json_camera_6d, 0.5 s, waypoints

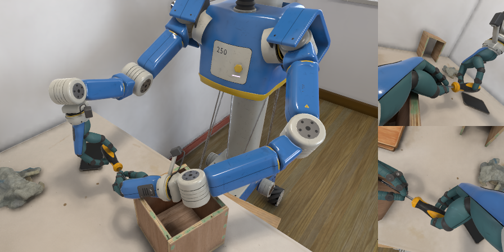R -244 89 859, 69 47 55, -61 79 8, 25, tips 14 24 124, 23 63 125, 7 65 125. L -180 139 796, -53 -15 84, 83 -32 46, 0, tips 16 -39 125, 24 -52 125, 6 -53 124. Base. Camera 1443, 0 -81 -59
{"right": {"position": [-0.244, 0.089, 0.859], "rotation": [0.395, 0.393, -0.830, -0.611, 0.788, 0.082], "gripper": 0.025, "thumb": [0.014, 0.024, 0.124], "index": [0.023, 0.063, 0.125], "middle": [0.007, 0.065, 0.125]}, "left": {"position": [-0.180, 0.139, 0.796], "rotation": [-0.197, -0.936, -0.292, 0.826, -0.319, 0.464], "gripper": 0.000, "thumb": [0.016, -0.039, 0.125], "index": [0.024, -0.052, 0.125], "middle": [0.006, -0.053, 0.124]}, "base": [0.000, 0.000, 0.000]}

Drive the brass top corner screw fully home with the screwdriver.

{"right": {"position": [-0.243, 0.091, 0.858], "rotation": [0.544, 0.266, -0.796, -0.823, 0.354, -0.445], "gripper": 0.049, "thumb": [0.014, 0.015, 0.125], "index": [0.023, 0.079, 0.125], "middle": [0.007, 0.079, 0.125]}, "left": {"position": [-0.180, 0.143, 0.801], "rotation": [-0.189, -0.926, -0.326, 0.825, -0.330, 0.458], "gripper": 0.000, "thumb": [0.015, -0.048, 0.122], "index": [0.023, -0.051, 0.124], "middle": [0.006, -0.052, 0.123]}, "base": [0.000, 0.000, 0.000]}
